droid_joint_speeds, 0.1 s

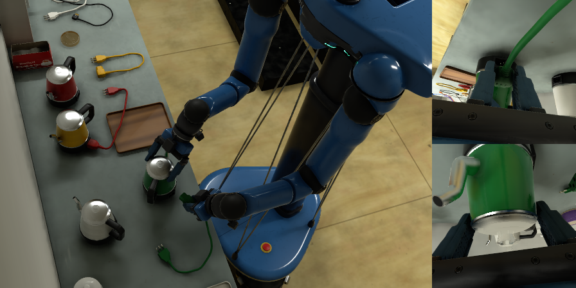R joints -21 -3 124 -5 -83 7, 505 -77 128, 60 13 -79, -21 98 0, 89. L joints -3 3 110 36 -98 -62, 475 64 93, 15 -60 -79, 97 25 0, 28. Torso joints 726. Base. Camera 1030 678 1708, -38 -39 -84, -82 55 12

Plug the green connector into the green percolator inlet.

[-0.02, 0.03, -0.12, 0.13, 0.08, -0.16, 0.17, 0.00, 0.00, -0.01, 0.00, 0.00, 0.00, 0.81, 0.000, 0.000, 0.000, 0.00]
